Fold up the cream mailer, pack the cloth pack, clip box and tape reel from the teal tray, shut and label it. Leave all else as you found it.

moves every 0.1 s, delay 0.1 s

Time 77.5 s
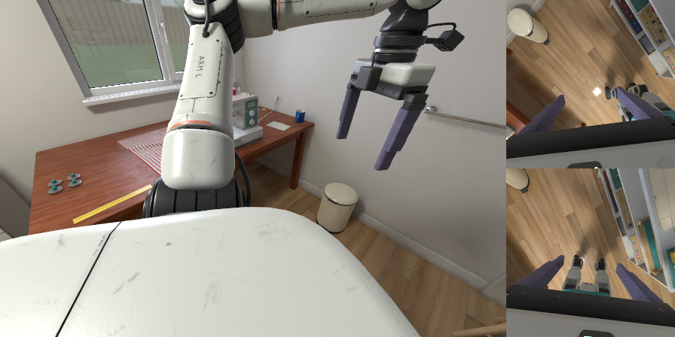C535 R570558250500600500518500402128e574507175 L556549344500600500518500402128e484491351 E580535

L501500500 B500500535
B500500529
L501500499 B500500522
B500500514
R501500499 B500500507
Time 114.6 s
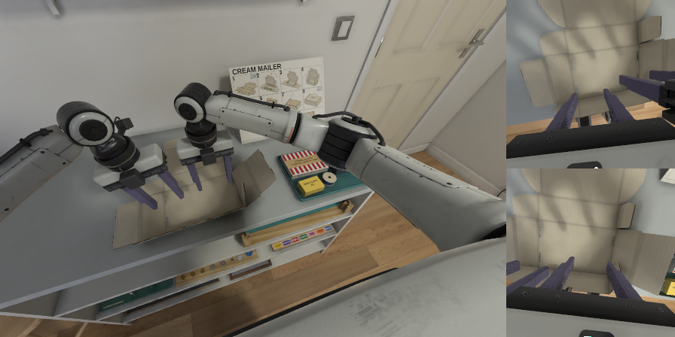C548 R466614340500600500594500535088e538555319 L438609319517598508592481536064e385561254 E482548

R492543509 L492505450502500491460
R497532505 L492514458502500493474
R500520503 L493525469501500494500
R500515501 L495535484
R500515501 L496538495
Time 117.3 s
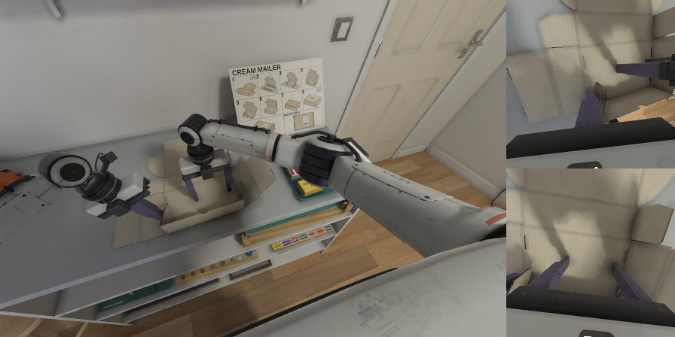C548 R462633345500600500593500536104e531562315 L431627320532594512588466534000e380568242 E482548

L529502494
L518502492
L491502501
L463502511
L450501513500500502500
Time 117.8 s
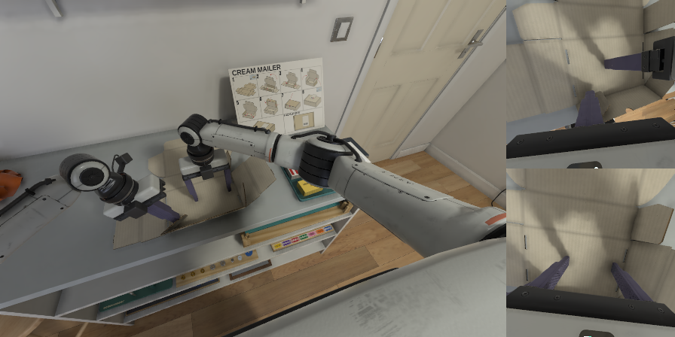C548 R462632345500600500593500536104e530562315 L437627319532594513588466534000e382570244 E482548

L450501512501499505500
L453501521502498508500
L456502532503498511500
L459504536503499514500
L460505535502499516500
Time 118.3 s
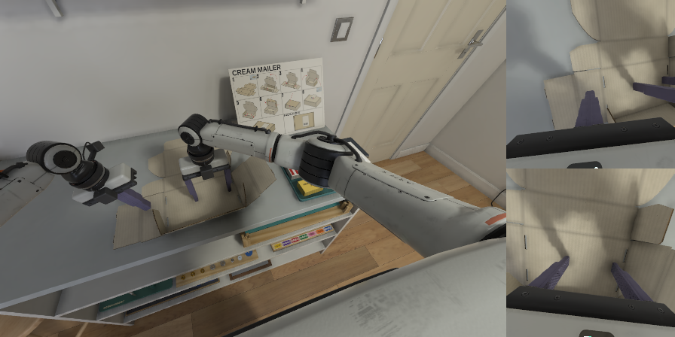C548 R462632344500600500593500536104e531562315 L411627330518597517591477535000e381566245 E482548

L462507533502498518500
L466507529502499518500
L479505518502499511500
L492503508501500504500
hold
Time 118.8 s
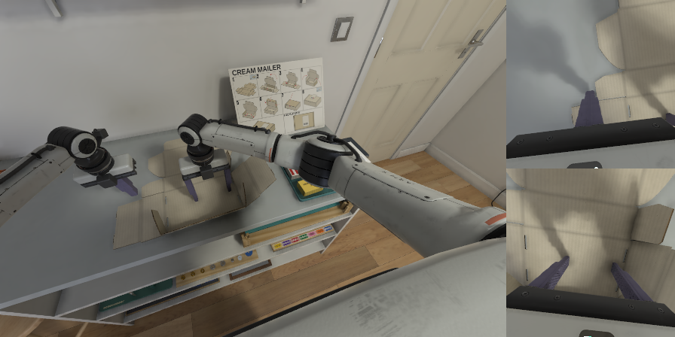C548 R462632344500600500593500536104e530561315 L395629343494598519593499536000e387562256 E482548

L500501502500500501500
hold
hold
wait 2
L499504501
L499505501e498497500
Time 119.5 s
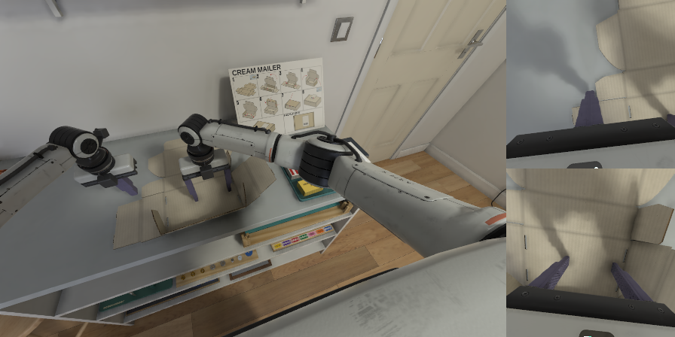C548 R462632345500600500593500536104e531562315 L396629343493598520593500536000e387562256 E482548

Le498497500
hold
hold
hold
L501508503
L502514504
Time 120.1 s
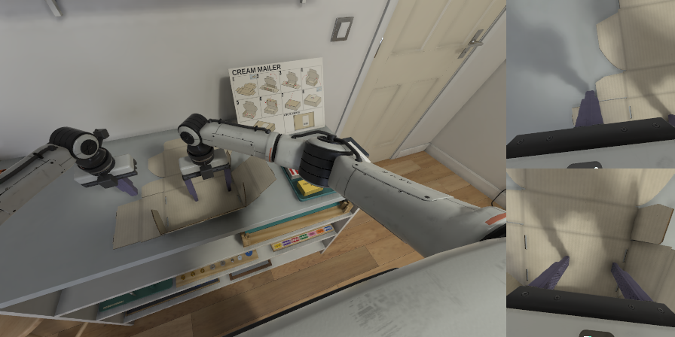C548 R462632345500600500593500536104e531561315 L395629343493598520593500536000e386561256 E482548

L504512504
L505504504500500499500
L506496504502500494500
L505488504505500488500
L506485505506501484500
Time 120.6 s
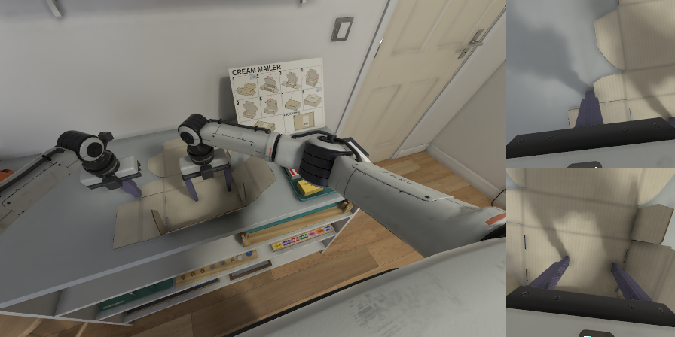C548 R462632345500600500593500536104e531561315 L397632344495598520593497536000e387563257 E482548

L508487505506501483500
L510489506506500483500
L511489506507500483500
L515489508507500483500
L520490509505500486500
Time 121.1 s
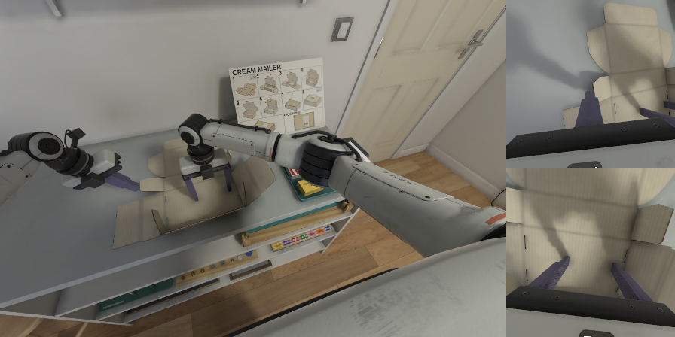C548 R462632345500600500593500536104e531561316 L400624345524592532588466534000e382564249 E482548

L527495512501500496500
L529499514498500507500
L533503515497500509500
R501516501 L535508515497500506500
L534513514498500503500e518500520
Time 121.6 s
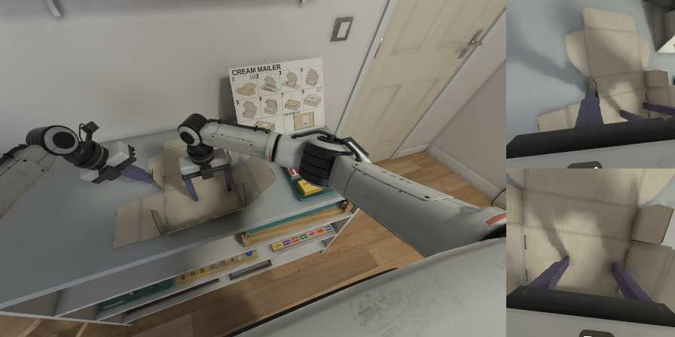C548 R462632345500600500593500536104e530561315 L414621351527590533587462533000e386565254 E482548

L532517513
L526519512
L517518508499500500500
L498496500497501503500
L482472492494501506500
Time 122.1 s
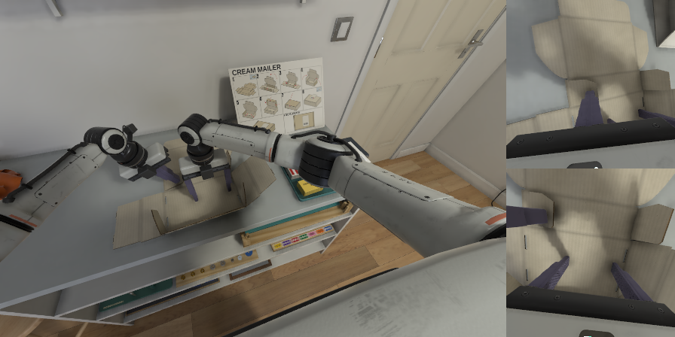C548 R462632345500600500593500536104e530561315 L429628356524592531588466534000e396567263 E482548

L479459485491501507500
L485461479489501507500
L484476469490500506500
L481494459492498505500
L478506454494497504500e473501471
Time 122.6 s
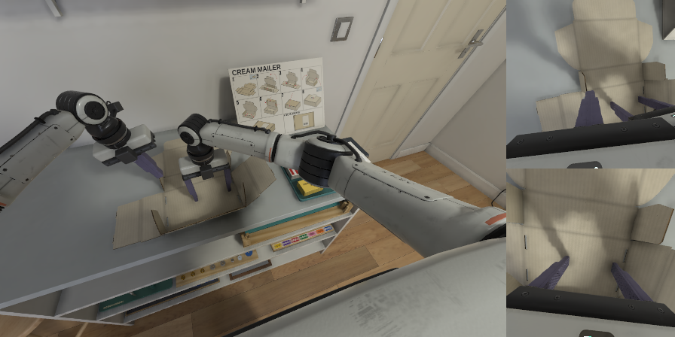C548 R462632344500600500593500536104e530561315 L421611346512598517591482536000e391557264 E482548

L478510453494497503500
L479512453494497502500
L480513454494496502500
L483516456495496502500
L487519459495497502500
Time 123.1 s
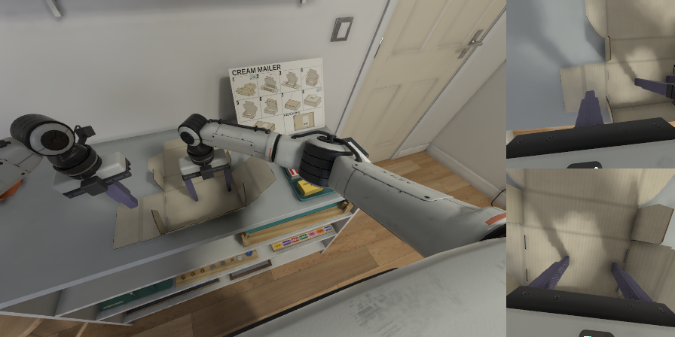C548 R462632345500600500593500536104e531562315 L410615320505599509590492544000e378559246 E482548

L492522462495497502500
L497525464496496501500
L499526466496496501500
L499525470496497501500
L500516483498498501500
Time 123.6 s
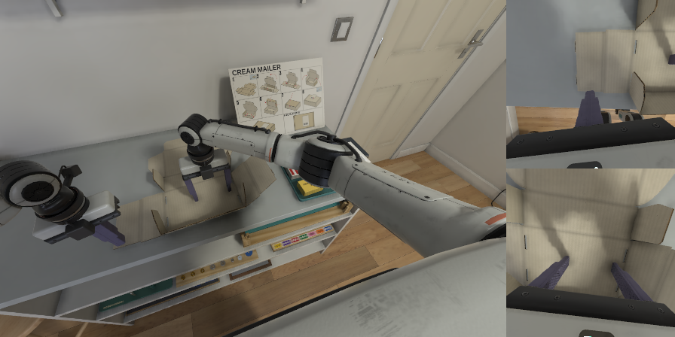C548 R462632345500600500593500536104e531562315 L407626298501600502586498550000e372561230 E482548

L500506495
L499502501499500500500
hold
L500502502
L499508503
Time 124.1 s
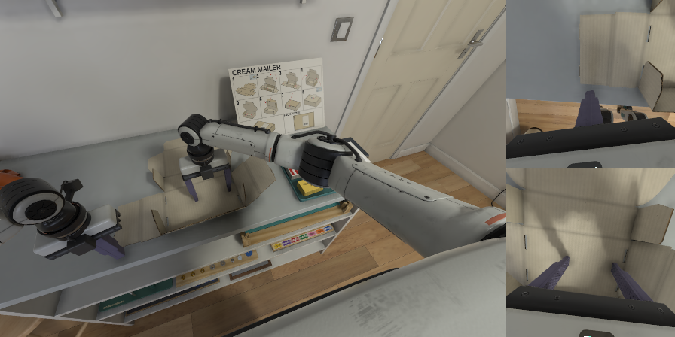C548 R462632345500600500593500536104e530561315 L407630294500600501586500552000e371562227 E482548

L498514505
L497511508
L496504511
L496500512504499501500
L497495508508499503500
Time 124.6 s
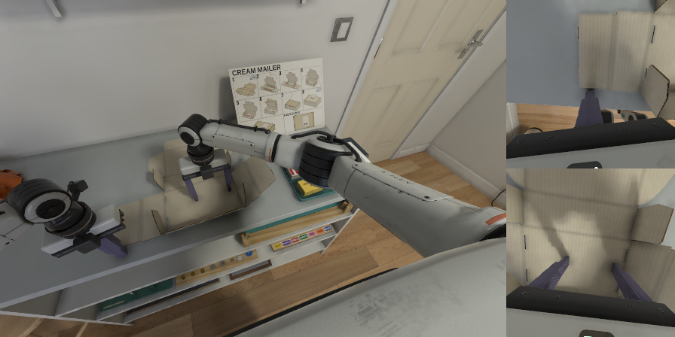C548 R462632345500600500593500536104e530562315 L406633296500600500586500552000e372563229 E482548

L499489506511500504500
L500485506513500505500e492489485
L502483506512500504500
L504481507510500503500
L505481508507500502500
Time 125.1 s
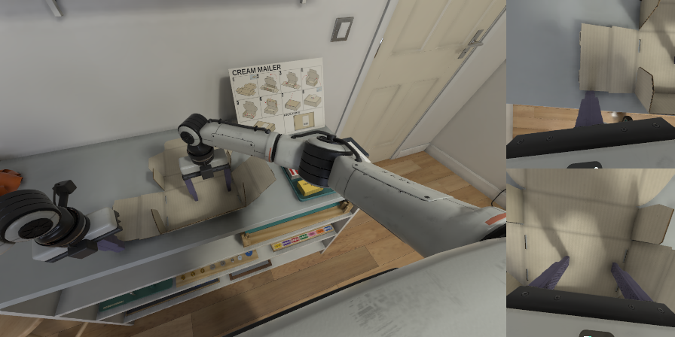C548 R462632345500600500594500535104e530561315 L406627298493598518585497552000e370560223 E482548

L506482508505500501500
L507483509
L508485507
L507494498500501499500
L503505488498501499500
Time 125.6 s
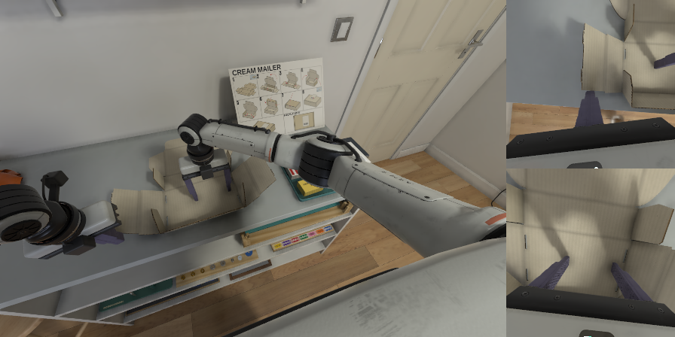C548 R462632345500600500594500535104e530561315 L410618300490596525586495552000e370558225 E482548

L497517486498504501500
L491524490500508502500
L487527493500511503500
L486526495500511503500
L491517498501507502500
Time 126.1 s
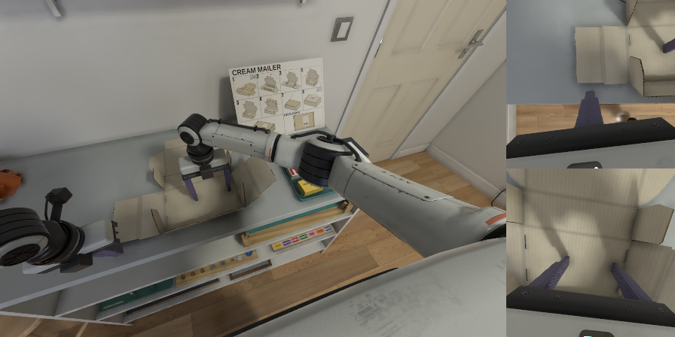C548 R462632345500600500594500535104e530561315 L408626293491596525591498542000e368558218 E482548

hold
hold
hold
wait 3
L500500502
hold
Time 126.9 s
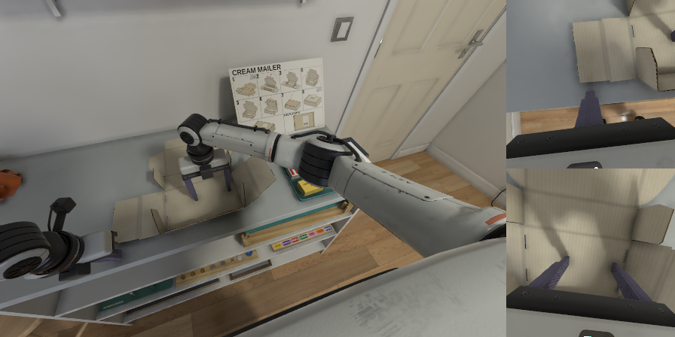C548 R462632345500600500594500535104e530561315 L406630293490596526593499536000e368558215 E482548

hold
L499501501
hold
L497503505
L494507511500501500500
L493507515500502500500
L494504514
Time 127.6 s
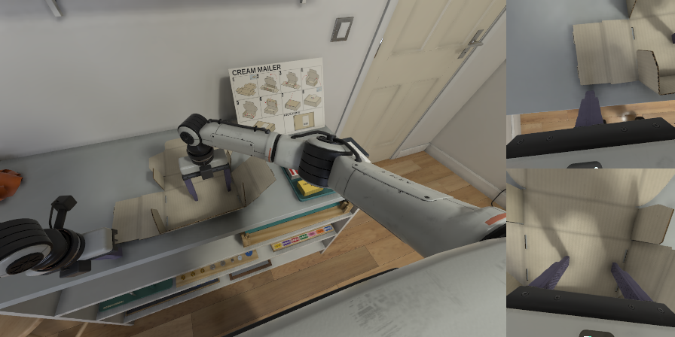C548 R462632345500600500594500535104e530561315 L405631295491596527593499536000e368558216 E482548

L497498510504500502500
L500490506511500505500
L503484507517500506500
L506481507518500506500
L511478509517500505500
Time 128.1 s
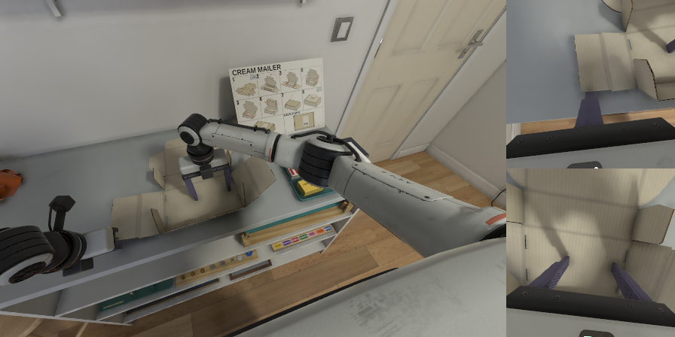C548 R462632345500600500594500535103e530561315 L404628299485590540594500535000e368558213 E482548

L515475511514500504500
L521475514509500503500
L527477518e507513531
L532482520
L534488521
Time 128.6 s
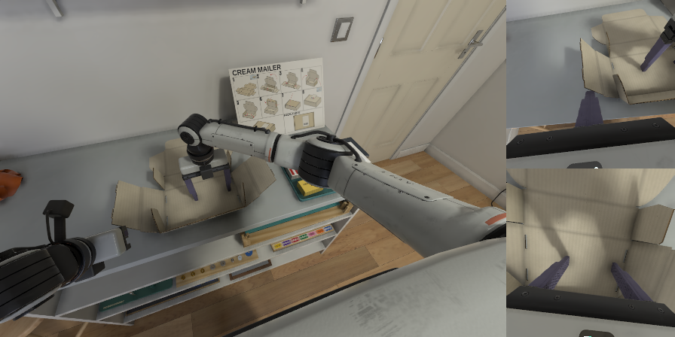C548 R462632345500600501594500535103e530561315 L412616303478579558594500535000e370562218 E482548

L535494519
L534498516
L524497504498501499500
L508492485495501498500
L498489483491502497510
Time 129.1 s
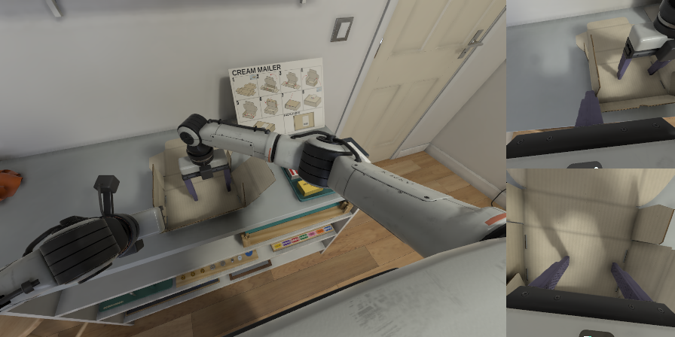C548 R461633345500600500594500535103e530561315 L430610311479579557594500535000e380572237 E482548

L498490498487506498500
L501492512484509498519
L503493519483510498500
L502493521483510499511
L501494521485511499500e510482529
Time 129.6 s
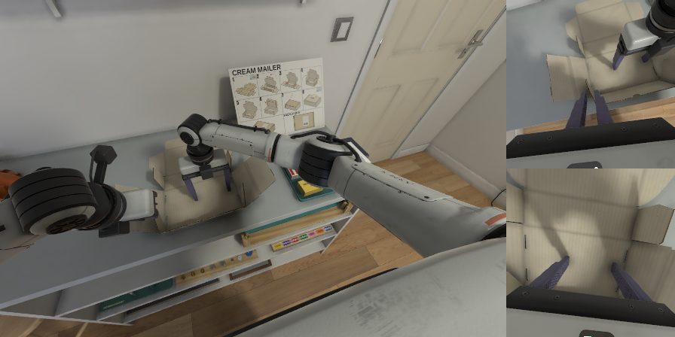C548 R461633345500600501594500535103e530561315 L431604310488592538597503523019e380565244 E482548

L500496522488514500513e506480523
L496498522491516501500
L493500522493517501513
L492503521496518502500
L491504521498519502514
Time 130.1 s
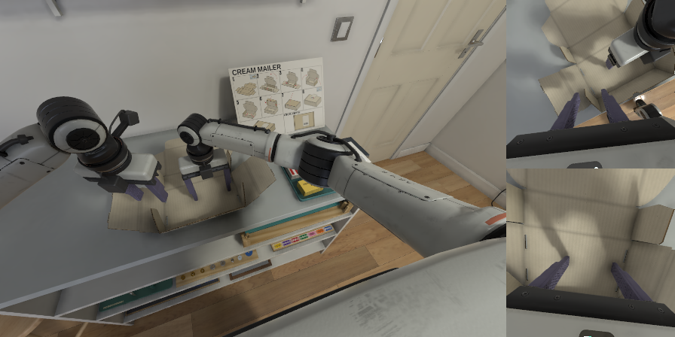C548 R461632345500600501594500535103e530561315 L430602322495598519600507494056e384557256 E482548

L490504521499519502500
L490505521499518502513
L491505520498518502500
L491504520498519502513
L491504520499519502500
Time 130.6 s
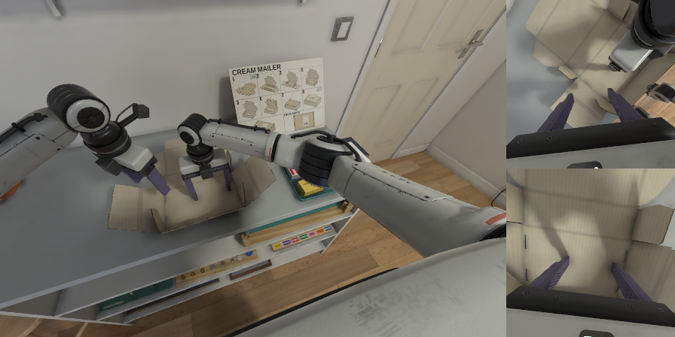C548 R462632345500600501594500535103e530561315 L425603332497599516591509459083e387554260 E482548

L491505520499519502511
L491506519499518502500
L492507517498518502507
L492507516498519502500
L494507516499519501505
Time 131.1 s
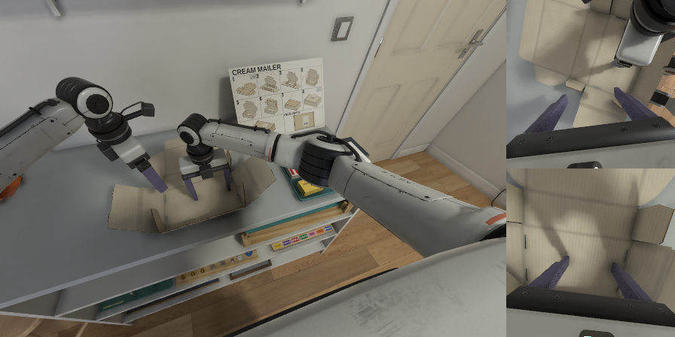C548 R461632345500600501594500535103e530561315 L421606342499599513570510430114e391551266 E482548

L494509514499519501500
L494513513499518501505
L494518512499518501500
L496526509499514501500
L499533504
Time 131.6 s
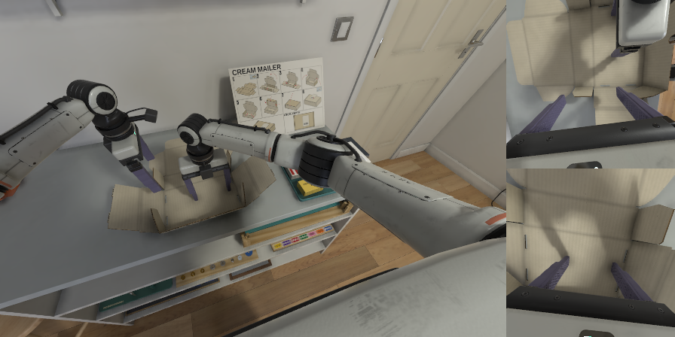C548 R461632345500600501594500535103e530561315 L418611349502599510541508409124e396551270 E482548

L500529501500502500500
L499514501
L499504501
hold
hold
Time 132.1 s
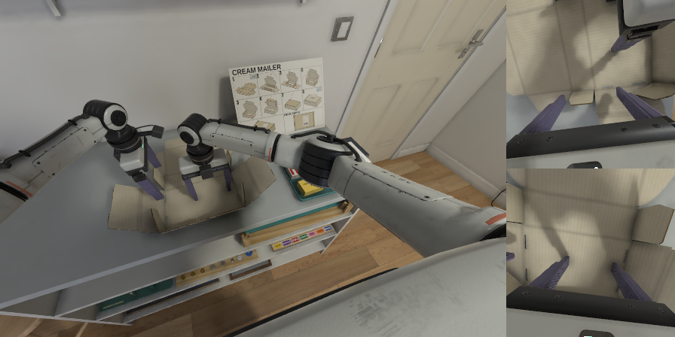C548 R461632345500600501594500535103e530561315 L417621349502599510534508407124e398555270 E482548

L501503495499500500500e495498497
L503504489498500500500
L504496486495500499500
L506488483491501497500
L508486478488501495500
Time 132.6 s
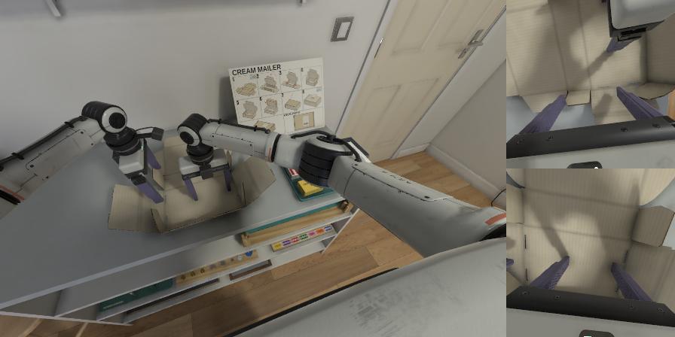C548 R462632345500600500594500535103e530561315 L418620346502600508535506406126e396554269 E482548

L509486475486501495500
L510492471489501496500
L511499469494500498500
L510507469497500499500
L509513473498500500500
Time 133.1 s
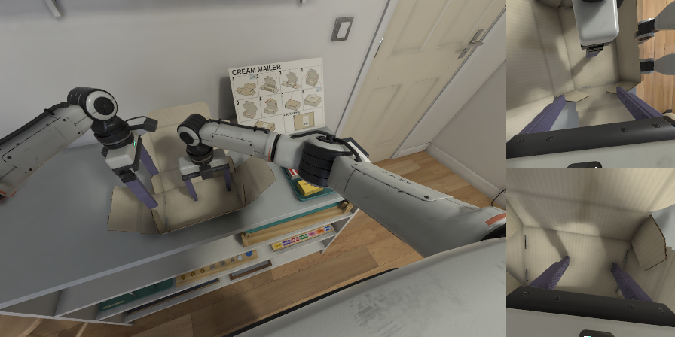C548 R461632345500600500594500535103e530561315 L423612333508600495534493406125e392552267 E482548

L505518483500500500500
L502519493501500500479
L502519499499500500500
L504521502498500500460
L505523503499500500500
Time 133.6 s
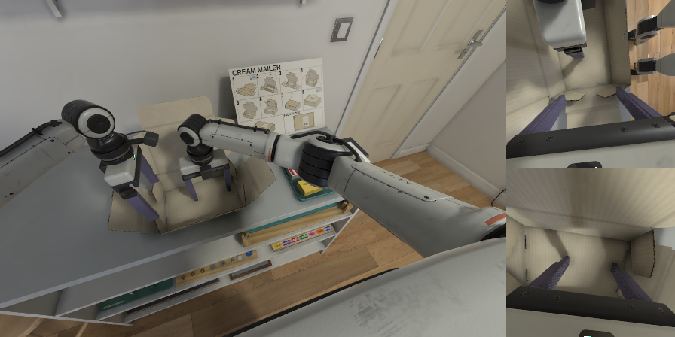C548 R461633345500600501594500535103e530562316 L425613328505600501534499406124e387555261 E482548

L504522503501500500500
hold
hold
hold
R501494500
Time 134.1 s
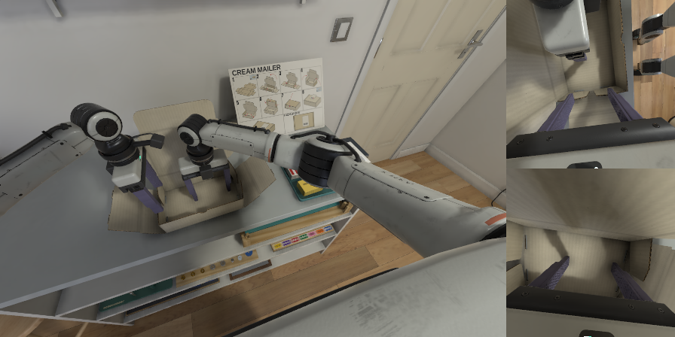C548 R461632345500600501594500535103e530561316 L426615329504600503534502406082e388556262 E482548

R501472501499500500490e506486508
R501453504
R505451504499500502460
R516458506497500507460
R529468510495500511460
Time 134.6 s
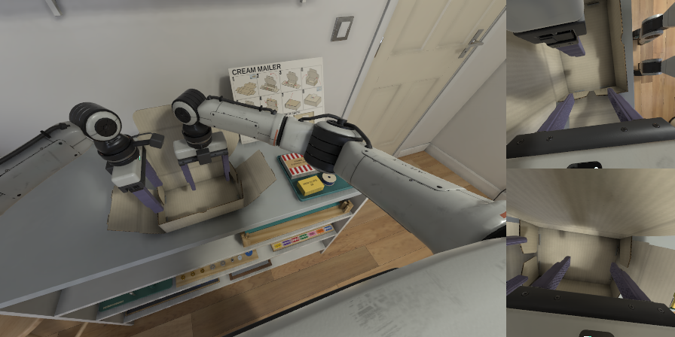C548 R463615345498600500594502535087e534554319 L427615329505600504534502406082e388556261 E482548

R539481513494500513460
R543492515494500512465
R545500516495500511500e555507496
R545502517495500511497
R546503517495500511500
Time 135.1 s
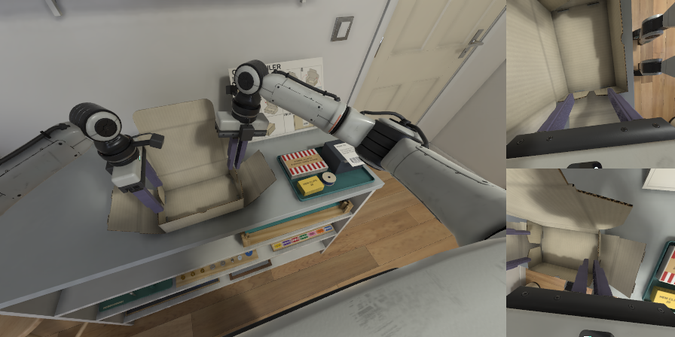C548 R484605352476597492590526534012e563557321 L427615329505600504534502406082e388556261 E482548

R546503517495500510500
R545503517496500510500
R544504517496500511492
R539510515495500511500
R531519513495500511500
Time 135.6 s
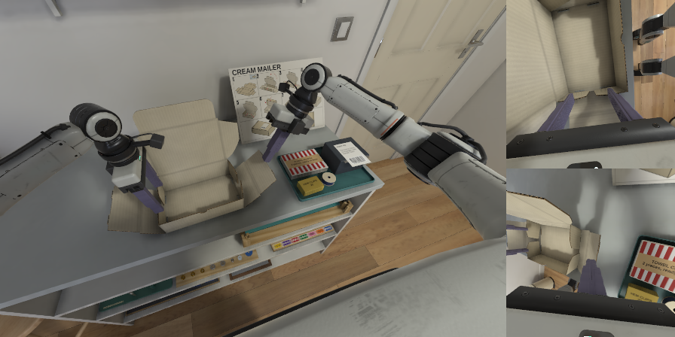C548 R509606360456588484582547531000e585560314 L427615329505600504534502406082e388556261 E482548

R518529508495500511500
R504535503496500510500
R487529497498500506500
R475517493499500502510
R470505490500500498500
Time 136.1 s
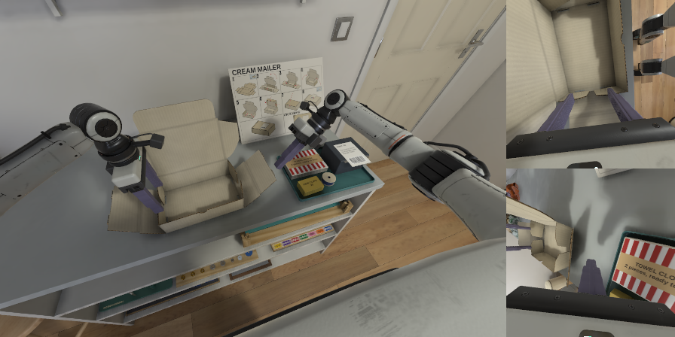C548 R516619363440576477571564527000e587567310 L427615329504600504534502406082e388556261 E482548

R470495490502500495533e496498503 L499517497497499499492
R472487492504501492500e495491508
R474485492504501488532 L499519497497500500481
R472486491504500488500
R472489491503499490500 L499516498
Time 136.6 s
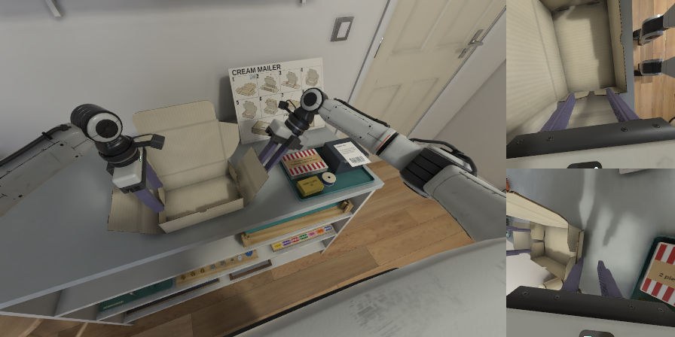C548 R501616357449584482579554529036e583565313 L427616329504600503534502406065e388557261 E482548

R483495494502500494500
R493500499
R499501501
hold
hold
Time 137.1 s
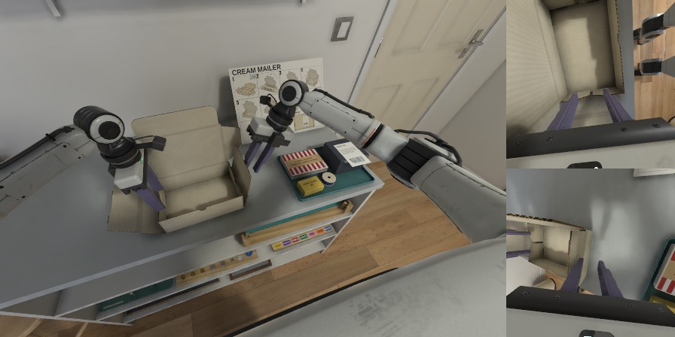C548 R493612354457589485584545531036e577563316 L427617329504600503534501406061e388557261 E482548

hold
R491501498500499499500
R483501495500499497500
R480503494
R482506495500500499500
R485509496500500499500
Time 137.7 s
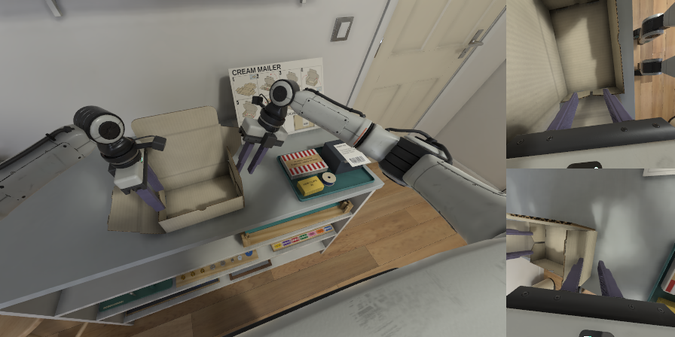C548 R488612352460590485584543532036e573563317 L427617329504600503534501406061e389557261 E482548

R485513496
R486517496500500498500
R489519497501500496506
R489518498504500491500
R490516498506500485505
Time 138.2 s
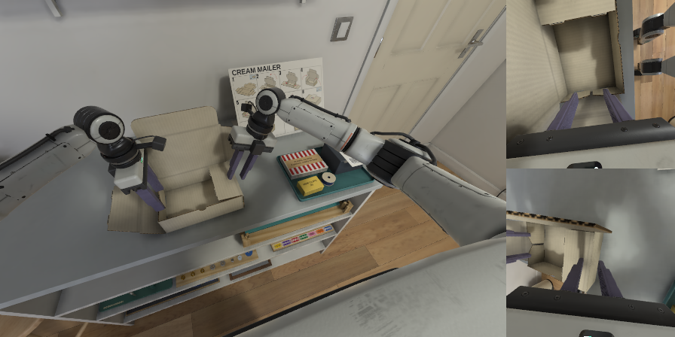C548 R481617350463592486586540533036e567565317 L427617329504600503534501406061e388557261 E482548

R494516499506500482500
R497517499506500483500
R499512501504500489500
hold
hold
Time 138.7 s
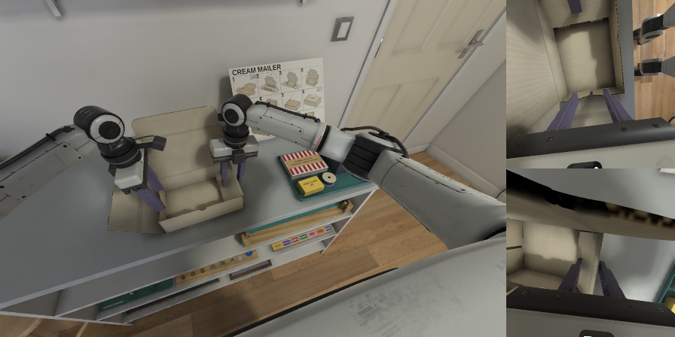C548 R478623349487599495592514536041e554562320 L427617329504600503534501406061e389557261 E482548

hold
hold
hold
R502508502502501495497
R503513502503501491500
R502515502503500490494
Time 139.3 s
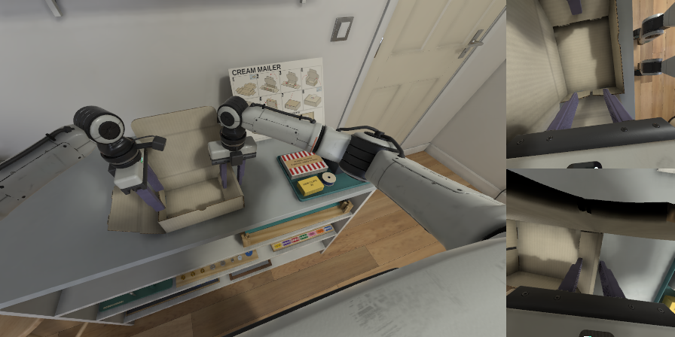C548 R478625349492600498593509536041e553562319 L427617329504600503534501406061e388557261 E482548

R503514503503500491483
R504509503502500493500
R503505502501500497490
R505504503501500497490
R506503503501500496490
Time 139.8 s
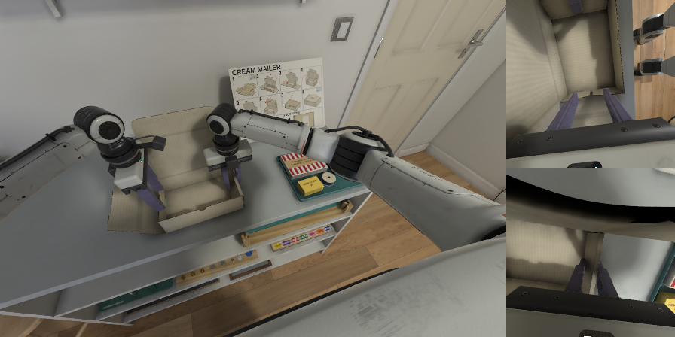C548 R480628349501600501593499536025e547562319 L427617329504600503534501406061e388557261 E482548

R507502503500500498490
R507502504499500501490
R507502503500500500490
R506501503501500498490
R505502503501500497490
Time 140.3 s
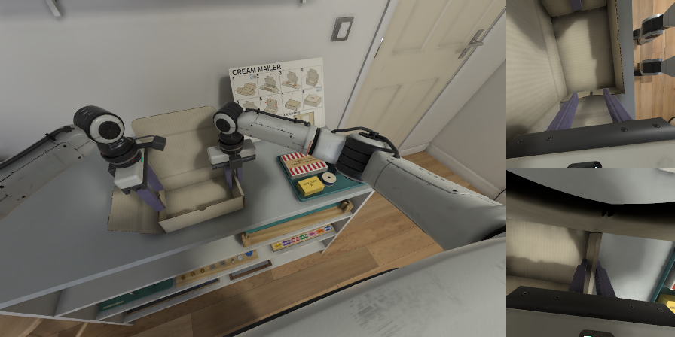C548 R481627349497600500593503536019e551562319 L427617329505600503534501406061e389557261 E482548

R504502503500500497491
R503502503500500498492e499496502
hold
hold
hold
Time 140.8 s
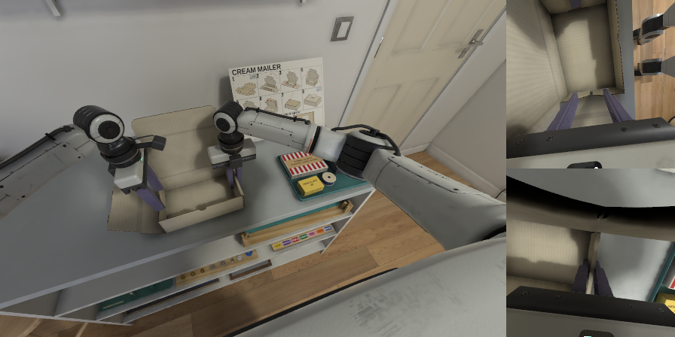C548 R481627350498600500593502536014e551561320 L427617329504600503534501406061e389557261 E482548

hold
hold
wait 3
R500504501500500498510
R498504501500500498515
R496505500
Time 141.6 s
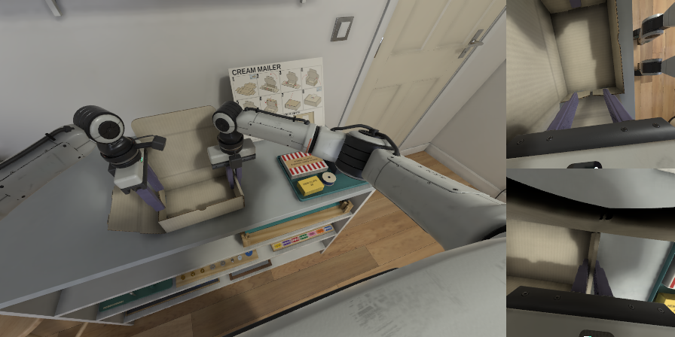C548 R481627350499600500593501536015e550561320 L427617329504600503534501406061e388557261 E482548

R496506500500500499506
R497506500501500498500
R499506501502500497490
R501503502501500497500
R503500502500500498490
